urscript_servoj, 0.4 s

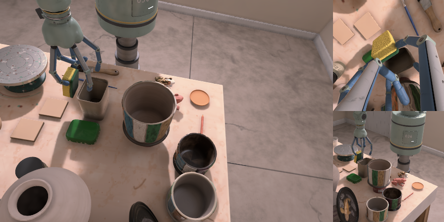R joints 37 19 14 17 -20 17 -94, 347 -416 165, 0 0 -100, 70 71 0, 110, tips 0 44 111, 34 -11 192, 41 57 192, -41 57 192, -34 -11 192. Torso joints 281. Camera 852 -551 691, -37 45 -81, 62 77 15
servoj([0.6372, 0.3346, 0.2516, 0.3033, -0.3423, 0.2994, -1.6461])
rq_move(101)
set_thumb([0.000, 0.044, 0.111])
set_index([0.034, -0.011, 0.192])
set_middle([0.041, 0.057, 0.192])
set_ring([-0.041, 0.057, 0.192])
set_little([-0.034, -0.011, 0.192])
set_torso([0.281])

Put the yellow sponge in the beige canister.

servoj([0.6303, 0.3182, 0.2448, 0.2975, -0.3375, 0.3216, -1.6358])
set_thumb([0.000, 0.044, 0.112])
set_index([0.032, -0.010, 0.192])
set_little([-0.033, -0.010, 0.192])
